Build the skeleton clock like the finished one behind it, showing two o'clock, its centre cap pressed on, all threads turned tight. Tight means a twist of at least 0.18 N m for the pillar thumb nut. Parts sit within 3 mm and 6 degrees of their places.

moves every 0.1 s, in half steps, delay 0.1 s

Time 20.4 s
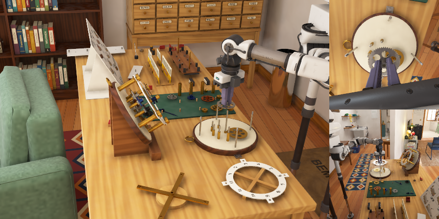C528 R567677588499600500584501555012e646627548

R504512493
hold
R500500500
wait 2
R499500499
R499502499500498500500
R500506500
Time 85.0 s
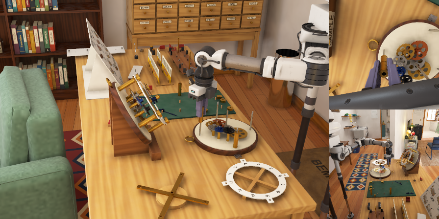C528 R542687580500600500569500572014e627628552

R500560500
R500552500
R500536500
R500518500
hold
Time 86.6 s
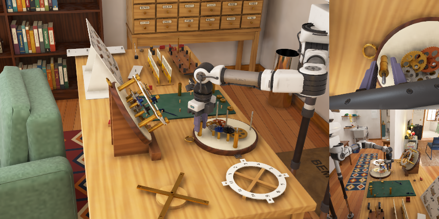C528 R542700580500600500569500572028e627635551

R500426500
R500410506
R505408527
R513418553
R520450580
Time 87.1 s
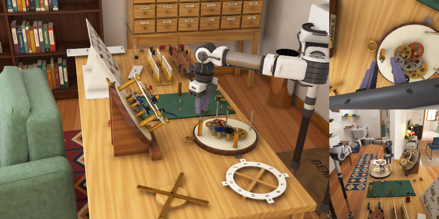C528 R542681584499600500569501572028e627626552

R523482597
R524506606
R525514607
R526516608
R526516608
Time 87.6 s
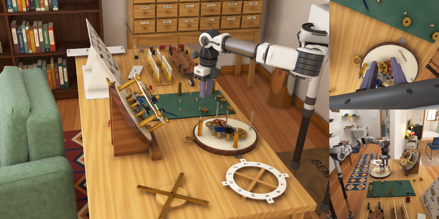C528 R548678609499600499569501572028e622621556

R525518607e451504525
R525518607
R525516607
R525516607
R525516607
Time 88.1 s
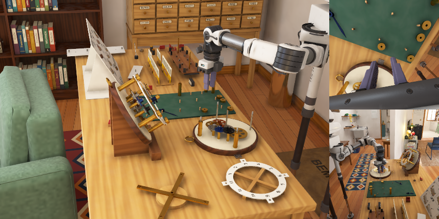C528 R554683637499600499569501572028e608620563

R525516607
R525516607
R526518605
R526518603
R523516597
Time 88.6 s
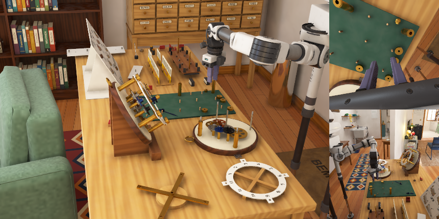C528 R561688667499600499569501572028e588619582

R519514584
R516516568
R509520542
R505520521
R502514507
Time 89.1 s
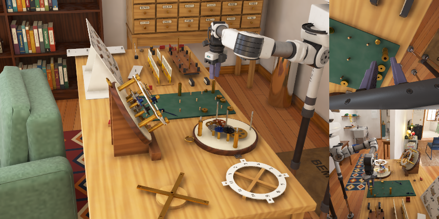C528 R564692682499600499569501572028e580620594

hold
hold
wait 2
R500514500500498500500
R501530499
R501544499
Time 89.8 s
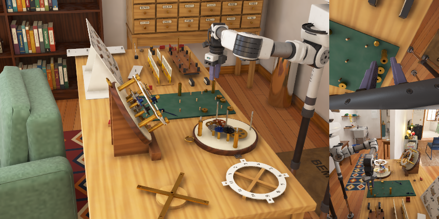C528 R565695682499600500569501573028e579622595

R500548500
R500542500
R500530500e496522499
R500514500
R500504500
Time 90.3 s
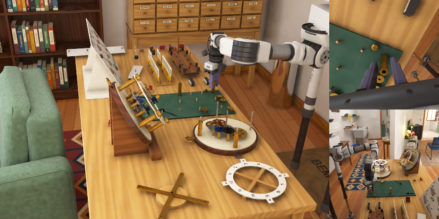C528 R565705682499600500569501573028e578628595

hold
R500500500500500500471
hold
hold
hold
hold
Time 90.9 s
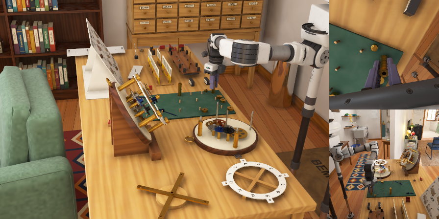C528 R565705682499600500569501573015e578628595

hold
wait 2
R500478500
R501454496
R508436474
R516434449
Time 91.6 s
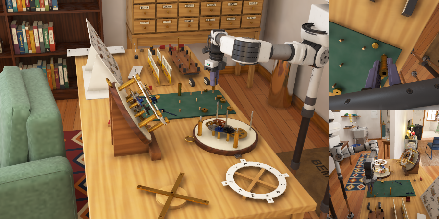C528 R565699682499600500569501573015e579625595

R522446422
R528462405
R532474395
R533480393
R534482395
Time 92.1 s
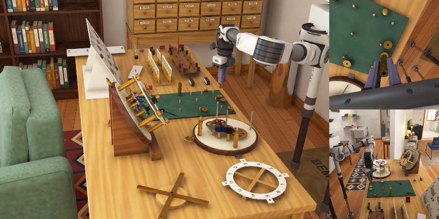C528 R573687657499600500569501573015e599618571

R532482395e604510417
R532482395e611514424
R532482395e620510432
R533482393
R533482393
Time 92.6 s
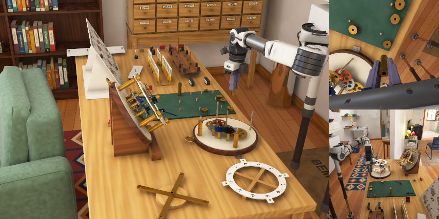C528 R581683632499600500569501573015e623620556

R533482393
R532482395
R529484398
R527486402
R525490416
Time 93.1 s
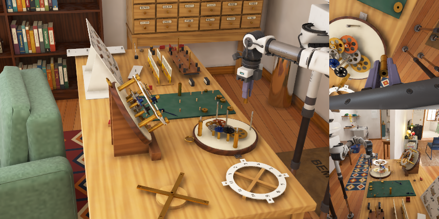C528 R589679605499600500569501573015e656624548

R521494432
R513504454
R507512476
R503510491
hold
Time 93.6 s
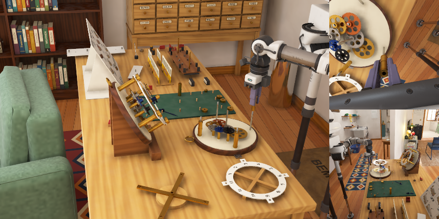C528 R593679592500600499569501573015e671628548

hold
R499502501
R497504500
R499508499
R499510499
R500516500
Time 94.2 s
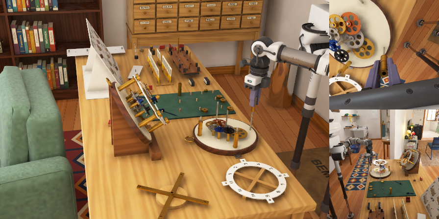C528 R593681592500600499569501573015e671629548

R500520500
R501522501
R500522500
R500514500
hold
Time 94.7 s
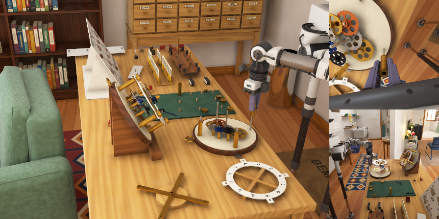C528 R593685592500600499569501573015e671631548

hold
R500522500
R500544500
R501560501
R500560500
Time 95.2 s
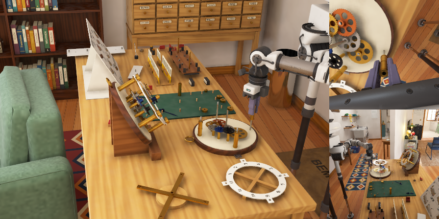C528 R593692592500600499569501573015e671635547

R500550500
R500536500
R500518500
hold
hold
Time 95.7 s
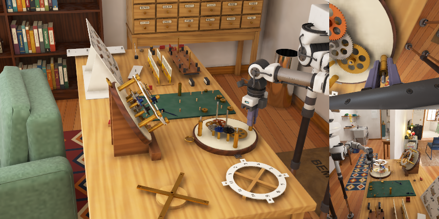C528 R593701592500600499569501573015e671638547

R500502500500500500513
hold
hold
hold
hold
hold
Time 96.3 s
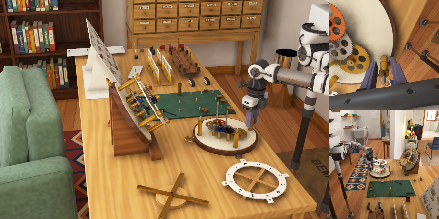C528 R593702592500600499569501573028e671638547

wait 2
R500476500e503496500
R499452501
R492428509
R481420523
R459438549
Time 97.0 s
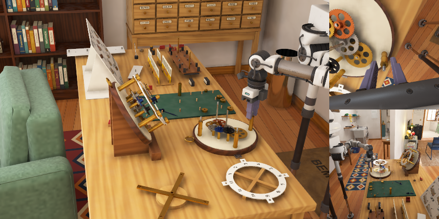C528 R592691593499600499568501573028e670635547

R439466575
R428490586
R427502591
R427508591501502501500
R427508591
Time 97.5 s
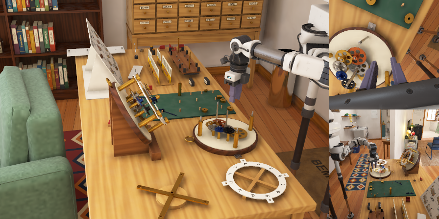C528 R576685613500600499569501573028e642627548

R426508589
R427506588
R427506588
R427508588e395506566
R426508589500502500500e400508573
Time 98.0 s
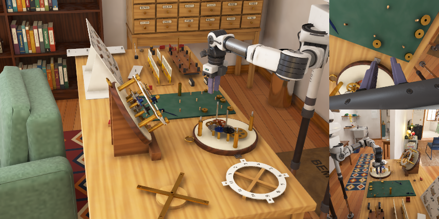C528 R556687635500600500569500572028e611625560

R426508589e410510574
R427506588
R427506588
R428508586
R433508582500502503500
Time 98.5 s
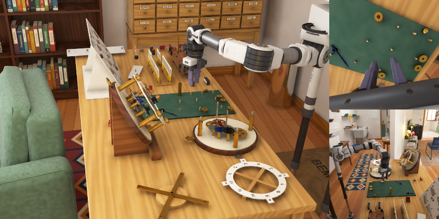C528 R537688658501600500570500572028e587627581

R441508571
R452510556
R468516536
R483518517
R494514506
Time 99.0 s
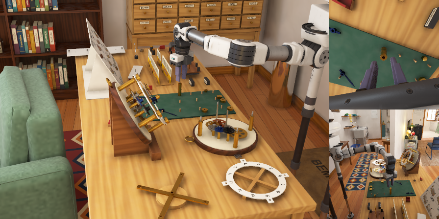C528 R525692673500600499570501571028e576629599

hold
R500500500
hold
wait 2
R499516499
R499532499
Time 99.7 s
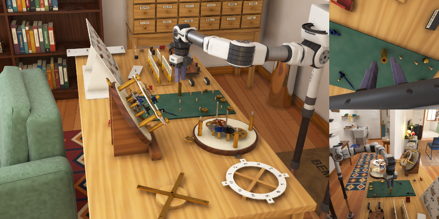C528 R524693673499600500570501571028e576630600

R500546500
R501548501
R500542500
R500530500
R500516500
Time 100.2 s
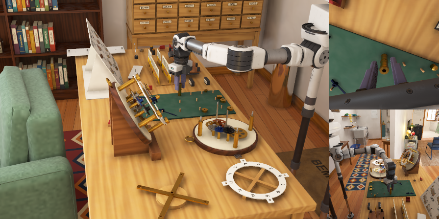C528 R524704673500600500570501571028e575636600

hold
hold
R500498500500500500472
hold
hold
hold
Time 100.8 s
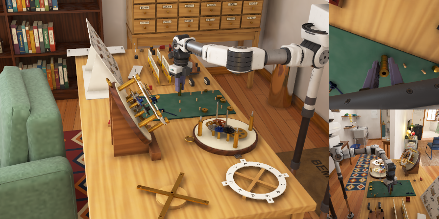C528 R524705673500600500570501571015e575636600

hold
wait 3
R500478500
R501454496
R514434477
R529432453
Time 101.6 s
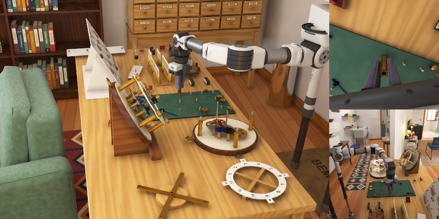C528 R524700673499600500570501571015e575634599

R541442428
R550456413501502499500
R554468405
R556474404e570494412
R557476403499502499500
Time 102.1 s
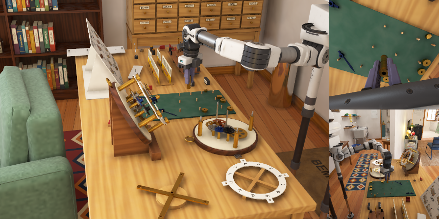C528 R535687655499600500571500570015e587626581

R557478403
R557476403
R557476403
R554476405
R552480411500502500500
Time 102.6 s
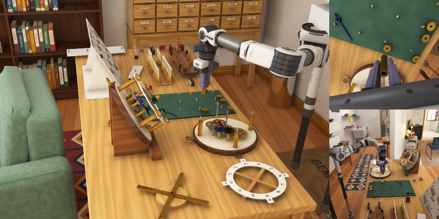C528 R550681630499600500572501570015e609624562

R544484423
R535490437
R523502458
R514512477
hold
